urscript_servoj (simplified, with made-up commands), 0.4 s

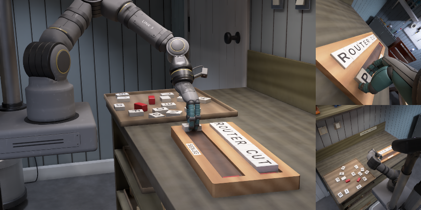R joints -55 49 -69 116 12 40 80, 429 -124 43, 0 -1 -100, -4 -100 1, 30, tips 12 18 104, 18 60 105, 3 60 105. Torso joints 518. Base. Camera 99 -1239 369, 20 95 -23, 98 -21 -3
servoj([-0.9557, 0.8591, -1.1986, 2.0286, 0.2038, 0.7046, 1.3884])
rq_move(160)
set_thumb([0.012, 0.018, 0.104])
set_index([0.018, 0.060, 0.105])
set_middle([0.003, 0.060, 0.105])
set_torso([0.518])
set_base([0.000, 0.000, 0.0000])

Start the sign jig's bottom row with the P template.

servoj([-0.9544, 0.8598, -1.1974, 2.0306, 0.2044, 0.7011, 1.3881])
rq_move(140)
set_thumb([0.012, 0.014, 0.105])
set_index([0.018, 0.064, 0.105])
set_middle([0.003, 0.064, 0.106])
set_base([0.000, 0.000, 0.0001])
